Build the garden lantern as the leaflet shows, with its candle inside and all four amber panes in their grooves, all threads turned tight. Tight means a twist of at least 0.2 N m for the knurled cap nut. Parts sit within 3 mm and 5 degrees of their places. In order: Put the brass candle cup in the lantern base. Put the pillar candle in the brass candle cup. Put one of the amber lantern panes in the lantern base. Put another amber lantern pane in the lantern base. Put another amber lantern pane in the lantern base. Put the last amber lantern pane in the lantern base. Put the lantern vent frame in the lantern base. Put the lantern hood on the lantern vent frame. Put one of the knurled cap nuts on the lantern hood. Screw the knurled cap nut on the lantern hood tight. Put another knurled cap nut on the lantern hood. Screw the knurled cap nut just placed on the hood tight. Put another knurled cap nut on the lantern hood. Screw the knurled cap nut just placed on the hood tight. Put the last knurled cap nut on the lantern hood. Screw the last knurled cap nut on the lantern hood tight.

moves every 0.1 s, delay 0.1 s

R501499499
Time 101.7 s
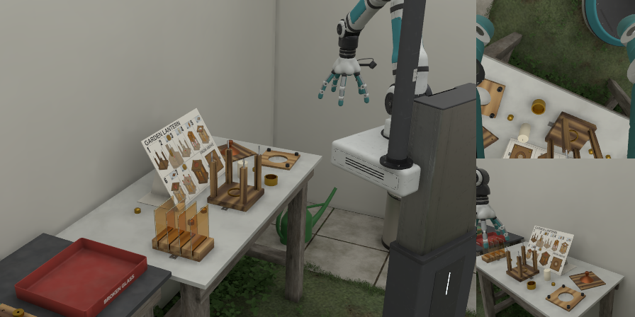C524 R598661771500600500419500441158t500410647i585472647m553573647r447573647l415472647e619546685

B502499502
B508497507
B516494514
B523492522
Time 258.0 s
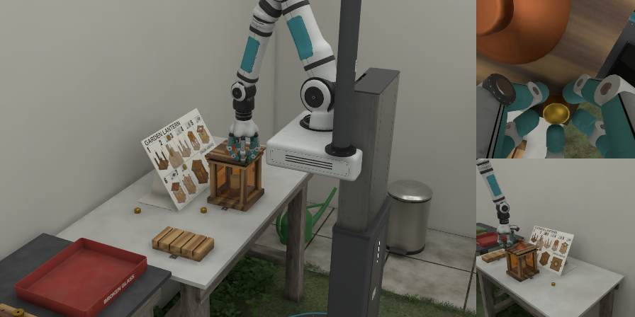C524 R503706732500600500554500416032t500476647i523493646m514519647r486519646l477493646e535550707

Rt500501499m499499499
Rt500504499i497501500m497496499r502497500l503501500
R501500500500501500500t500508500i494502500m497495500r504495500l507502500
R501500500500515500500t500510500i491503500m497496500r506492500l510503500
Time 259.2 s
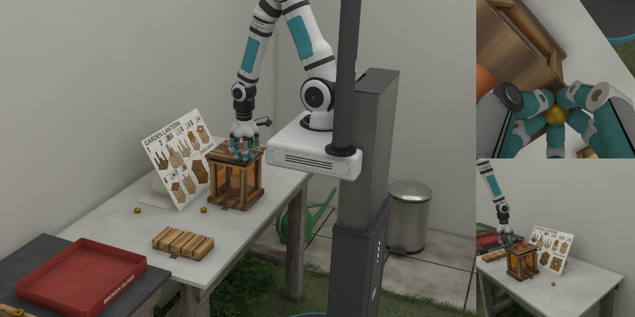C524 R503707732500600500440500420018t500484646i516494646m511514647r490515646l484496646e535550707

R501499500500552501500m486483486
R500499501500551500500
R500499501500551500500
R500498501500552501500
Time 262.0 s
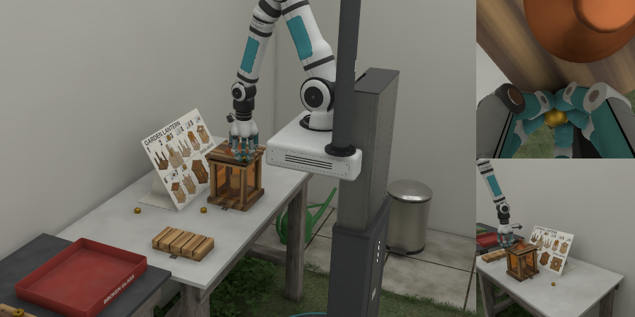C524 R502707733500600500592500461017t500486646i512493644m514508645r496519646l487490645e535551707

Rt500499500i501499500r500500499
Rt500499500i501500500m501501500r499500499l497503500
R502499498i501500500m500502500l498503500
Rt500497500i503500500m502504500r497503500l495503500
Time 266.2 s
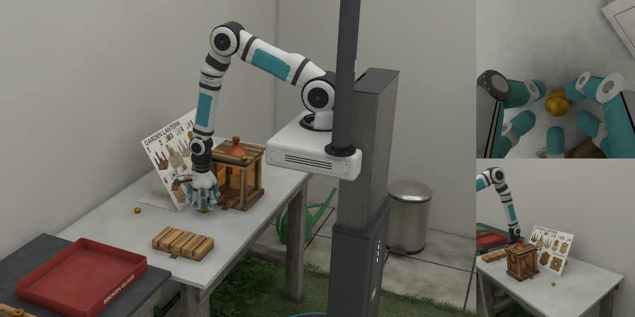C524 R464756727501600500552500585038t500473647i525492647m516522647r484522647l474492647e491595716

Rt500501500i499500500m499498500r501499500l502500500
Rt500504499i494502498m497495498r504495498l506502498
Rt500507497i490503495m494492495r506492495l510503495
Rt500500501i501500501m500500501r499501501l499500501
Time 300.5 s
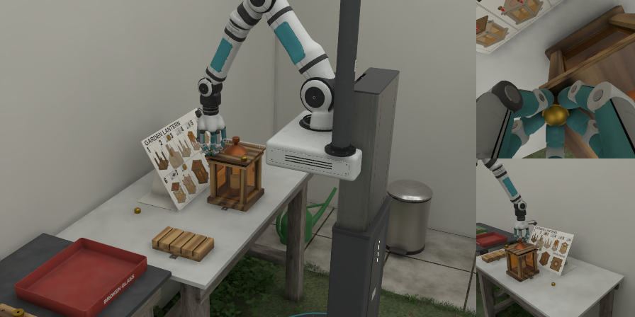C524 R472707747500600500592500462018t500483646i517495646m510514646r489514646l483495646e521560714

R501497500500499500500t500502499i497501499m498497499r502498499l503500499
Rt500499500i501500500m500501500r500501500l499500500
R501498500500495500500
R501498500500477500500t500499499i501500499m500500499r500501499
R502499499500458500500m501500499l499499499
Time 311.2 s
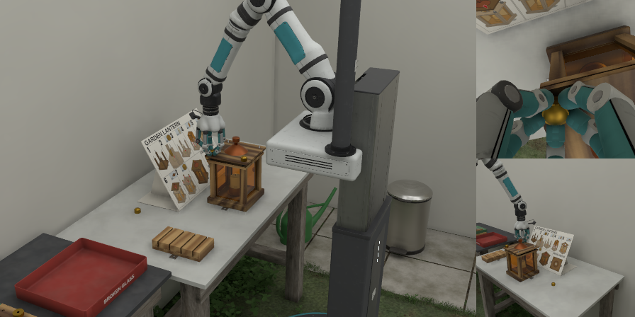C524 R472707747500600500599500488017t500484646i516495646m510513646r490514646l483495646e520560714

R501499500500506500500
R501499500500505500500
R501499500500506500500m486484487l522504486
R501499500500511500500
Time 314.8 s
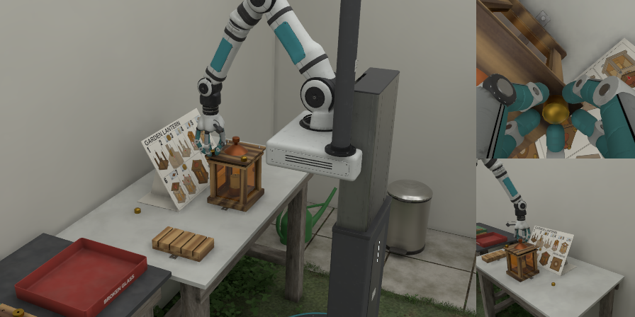C524 R473707747500600500412500548031t500476647i523493647m514519646r486519647l478493647e521560714

R501499500500491500500
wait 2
Rt500502500i497501500m499499500r502498500l502501500
R502500500500501501500t500506500i494502500m497496500r504495500l505502500
R502499500500502501500t500507500m495493500r503496500l505502500
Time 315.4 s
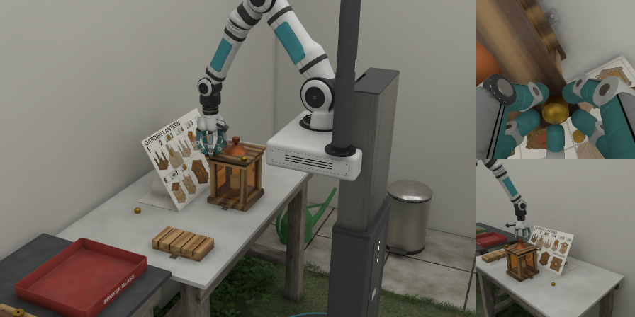C524 R472707747500600500406500533031t500477647i522493647m514519646r486519647l478493647e521560714

R501499500500502500500i494502500r503495500l506502500
Rt500506500i494502500m498498500r503495500l506502500
R501499500500501500500t500505498i493502497m496495497r504495497l507502497
R501500500500502500500t500513493i483506489m489486490r510486490l518506489
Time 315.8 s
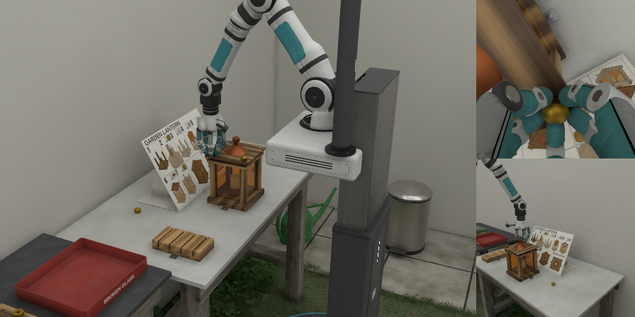C524 R473706747500600500406500535021t500482648i518494648m511515648r489515648l482494648e521560714

R501500500500502500500t500519487i474508480m483478481r516478481l526508480
R501499500500502500500t500514491i481506487m488484488r511484488l519506487
R501499500500503500500i480506487m487484487r512484487l519507487
R501498500500509500500t500514492
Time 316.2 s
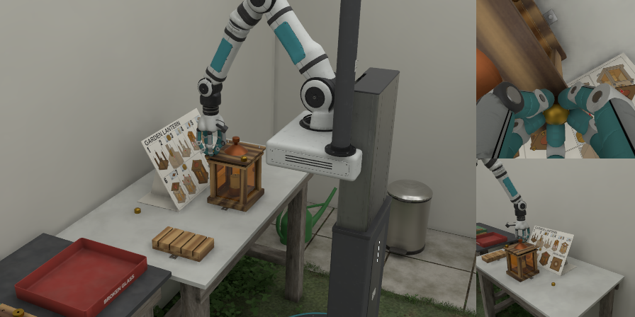C524 R473707747500600500407500538018t500484646i516495646m511514646r490514646l484494646e521560714

R501498500500515500500
R501498500500518501500r512483488
R501498500500519501500
R501498500500519500500
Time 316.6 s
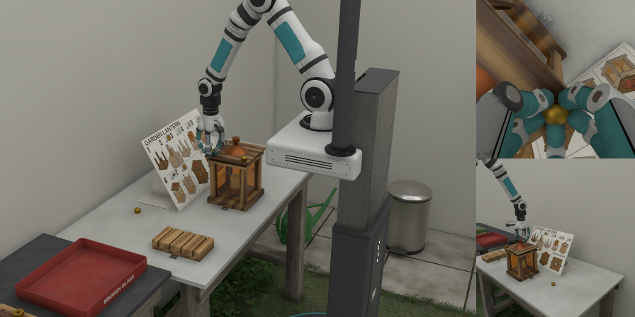C524 R473707747500600500416500555018t500484646i516495646m511514646r490514646l484494646e521560714

R501498500500519500500
R501498500500518500500
R501498500500518500500
R501498500500519500500
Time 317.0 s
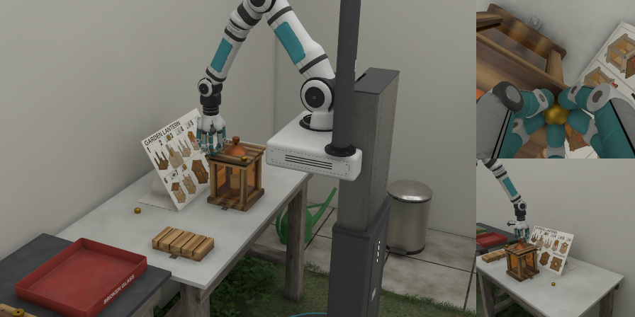C524 R473707747500600500435500576018t500484646i516495646m511514646r490514646l484494646e521560714

R501498500500519500500
R501498500500518500500i480505487m486484487l519508487
R501498501500518501500
R501498501500519501500
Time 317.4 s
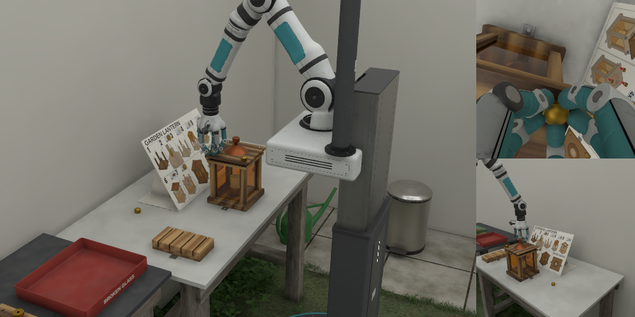C524 R473707747500600500459500591018t500484646i516495646m511514646r490514646l484494646e521560714

R501498500500519500500
R501498500500518500500m486485488l519509487
R501498501500518500500
R501498501500514500500
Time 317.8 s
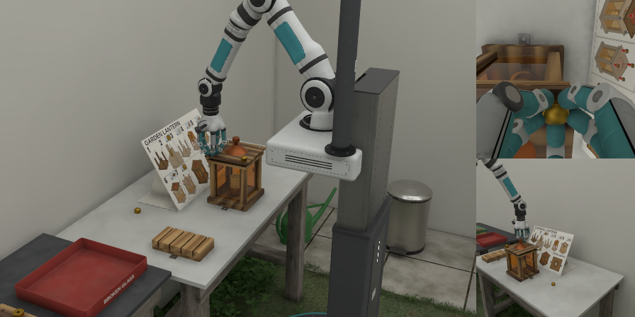C524 R473707747500600500486500599018t500484646i516495646m511514646r490514646l484495646e521560714

R501498501500509500500t500515491i478505486m485484487r513482486l521509486
R501498501500506500500t500517490i476506484m483481485r515480484l523510484
R501498500500506501500t500519488i474507482m482479482r516478482l526511481
R501498500500506501500t500520487i472508480m481478481r517477480l527511480
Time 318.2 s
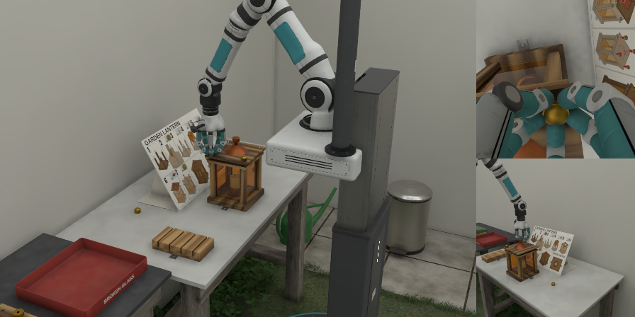C524 R473707747500600500502500600018t500484646i516495646m511514646r490514646l484495646e520560714

R501498501500506500500t500518489i475507483m483481484r515479483l524510483
R501498501500506500500t500514492i480505488m485485488r512483488l519508488
R501498501500506500500t500515491i479505487m484484487r512482487l520509486
R501498501500506500500t500517489i476506484m483482484r514480484l523510483
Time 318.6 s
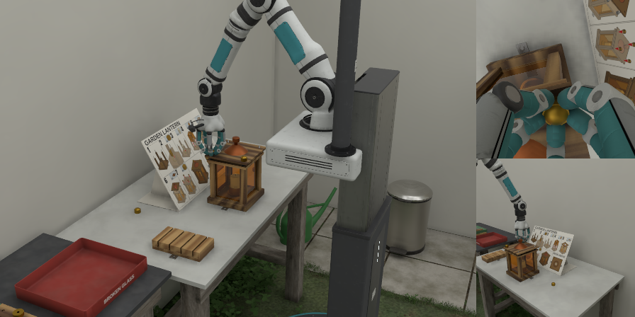C524 R473707747500600500511500599018t500484646i516495646m511514646r490514646l484495646e521560714

R501498501500506500500t500519488i474507482m481480482r516478482l525511481
R501498501500506500500t500520487i472507480m481479481r517477480l527511480
R501498501500507500500
R501498501500511501500
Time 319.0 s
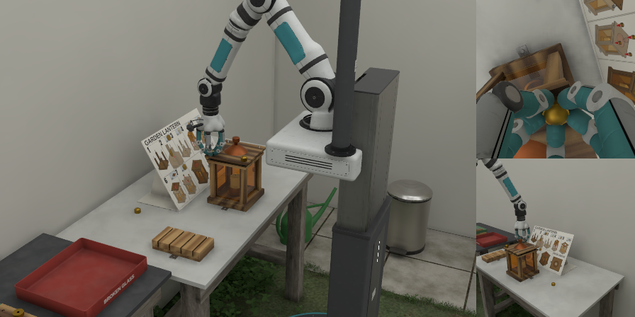C524 R473707747500600500521500598018t500484646i516495646m511514646r490514646l484495646e520560714

R501498501500516501500
R501498501500518500500
R501498501500518500500
R502498501500519500500
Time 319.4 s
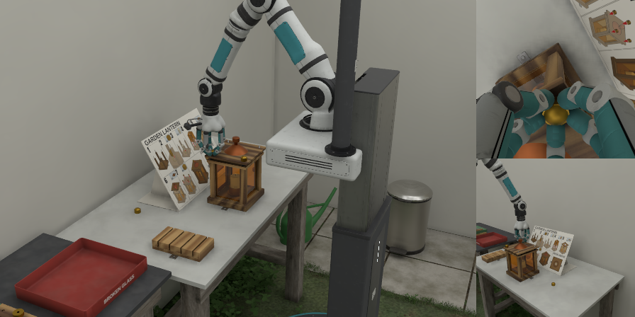C524 R472707747500600500541500591018t500484646i516495646m511514646r490514646l484495646e520560714

R502498501500519500500
R501498501500519500500
R502498501500519500500
R502498501500519500500
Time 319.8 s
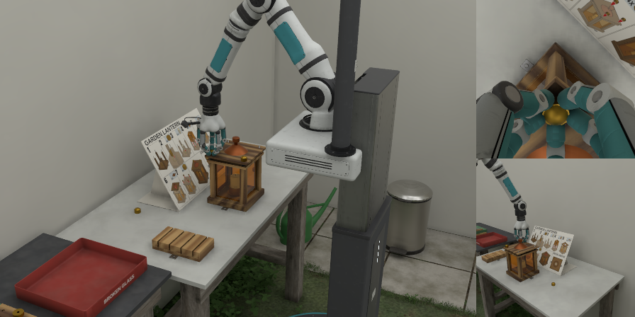C524 R472707747500600500565500576018t500484646i516495646m511514646r490514646l484495646e520560714

R502498501500519500500
R502498500500518500500
R502498500500518500500i473507481m480479481l526512480
R502498500500519500500t500517490i476506484m482482484r515479484l523511483
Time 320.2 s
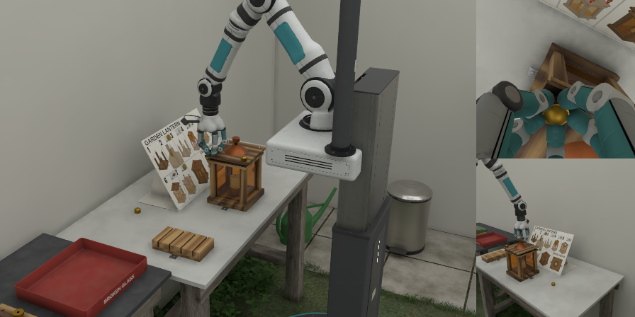C524 R472707747500600500583500556018t500484646i516495646m511514646r490514646l484495646e520560714

R502498500500519500500t500515491i479505487m484485487r513482487l520510486
R502498500500519500500t500514492i480504488m485486488r512483488l519510487
R502498500500519500500t500515491i479505487m484484487r513482486l520510486
R502498500500518500500t500517490i476506484m482482484r514480484l523511484
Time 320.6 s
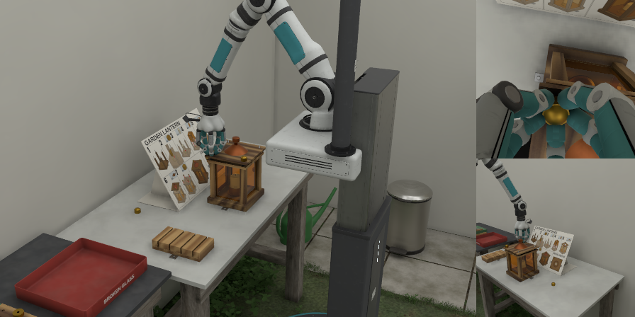C524 R472707747500600500595500530018t500484646i516495646m511514646r490514646l484495646e520560714

R502498500500518500500t500519488i474507482m481480482r516478481l525511481
R502498500500519500500t500520487i473507480m480479480r516477480l526512479
R502498500500519500500i473507481l526512480
R502498500500519501500
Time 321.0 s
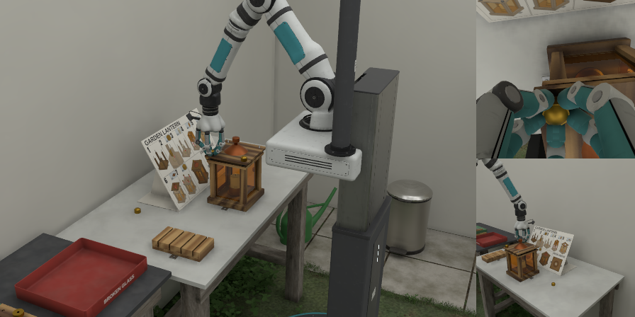C524 R472707747500600500600500502018t500484646i516495646m511514646r490514646l484495646e520560714

R502498500500518501500
R502498500500518500500
R502498500500517499500
R502498500500511500500
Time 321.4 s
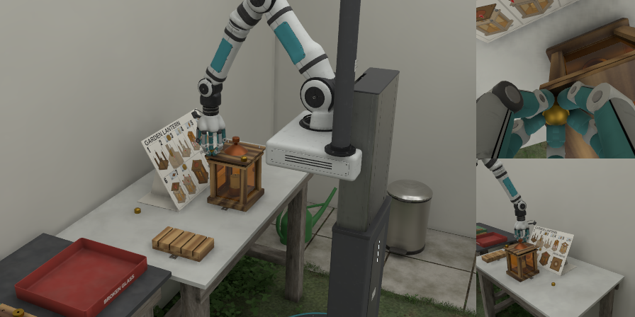C524 R472707747500600500597500474018t500484646i516495646m511514646r490514646l484495646e521560714

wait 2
R502497500t500515491i479505486m485484486r513482486l520509486
Rt500505497i492502496m494494496r505493496l507503496
Rt500499500i501500500m500501500r500501500l499500500
R502497500
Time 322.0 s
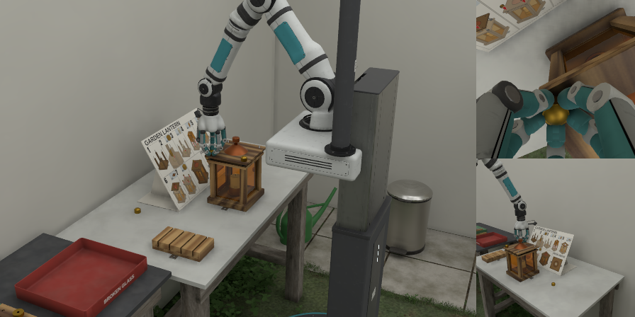C524 R472707747500600500594500465018t500483646i516495646m511514646r490514646l484495646e521560714

Rm500501500r500501500
Rt500500499i500500499m500500499r500500499l500500499
Rt500498499i502499499m502502499r498502499l498500499
Rt500494499i507498499m504506499r496506499l494498499
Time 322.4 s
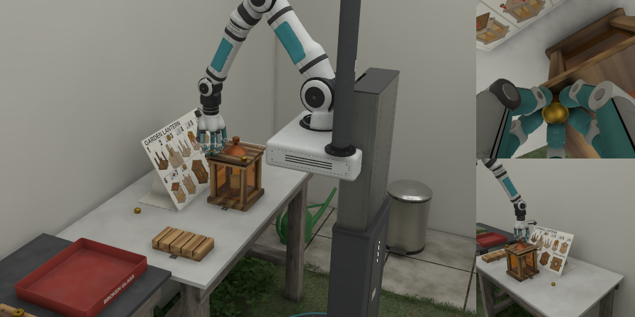C524 R473706747500600500594500465022t500481646i518494647m512516646r489515646l481494647e521560714

Rt500492500i507497500m504506501r496506501l493498500
Rt500494501i505498501m502504501r497504501l495498501
R501499500500488500500t500501501i500500501m499499501r500500501l500500501
R501499500500467500500
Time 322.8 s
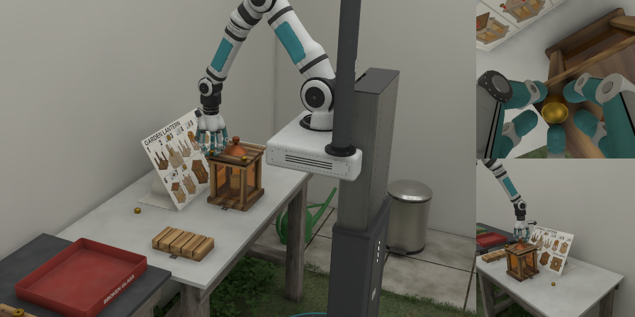C524 R473706747500600500594500467036t500473646i524492646m515521646r485521646l475492647e521560714

R501499500500453500500t500503500r501498500
R501499500500448500500
R501499500500447500500
R501500500500448500500
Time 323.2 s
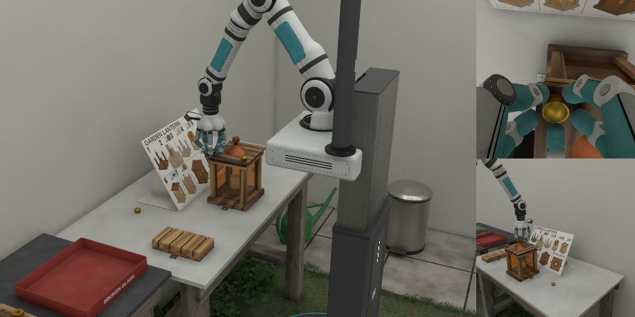C524 R473706747500600500594500535031t500477647i523493647m514519647r486519647l477493647e521560714

R501500500500448500500
R501499500500447500500
R501499500500447500500
R501499500500448500500
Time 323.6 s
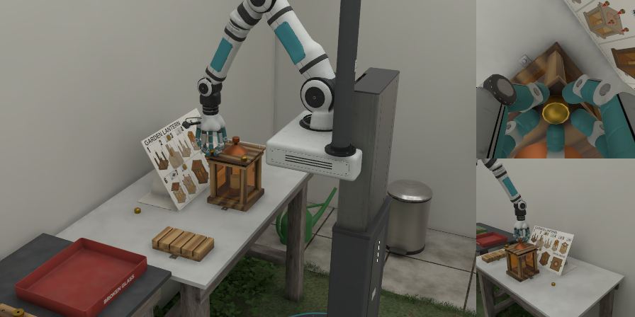C524 R473706747500600500541500591030t500477647i523493647m514519647r486519647l477493647e521560714

R502499500500448500500
R502499501499447500500
R501499501499447500500
R501500500500448501500
